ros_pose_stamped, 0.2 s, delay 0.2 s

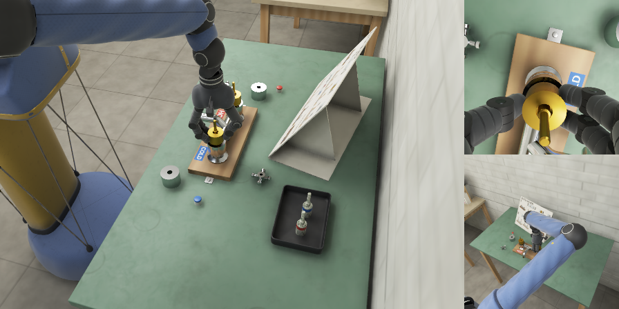R 744 -174 114, 1 0 -100, -100 -7 -1, 32, tips 0 -27 176, 15 27 177, -15 27 178. Base. Camera 977 -978 894, -16 68 -72, 98 20 -3
pose: {position: {x: 0.7439, y: -0.1735, z: 0.1139}, orientation: {x: -0.733, y: 0.680, z: -0.003, w: 0.002}}
gripper: {position: 0.0320}
thumb: {thumb_x: 0.0000, thumb_y: -0.0271, thumb_z: 0.1759}
index: {index_x: 0.0152, index_y: 0.0273, index_z: 0.1774}
middle: {middle_x: -0.0152, middle_y: 0.0275, middle_z: 0.1777}
base: {forward: 0.0000, left: 0.0000, turn_left: 0.000}

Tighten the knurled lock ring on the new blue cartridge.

pose: {position: {x: 0.7425, y: -0.1757, z: 0.1142}, orientation: {x: -0.424, y: 0.906, z: 0.001, w: 0.003}}
gripper: {position: 0.0175}
thumb: {thumb_x: 0.0000, thumb_y: -0.0022, thumb_z: 0.1657}
index: {index_x: 0.0152, index_y: 0.0089, index_z: 0.1718}
middle: {middle_x: -0.0152, middle_y: 0.0070, middle_z: 0.1710}
base: {forward: 0.0000, left: 0.0001, turn_left: 0.000}
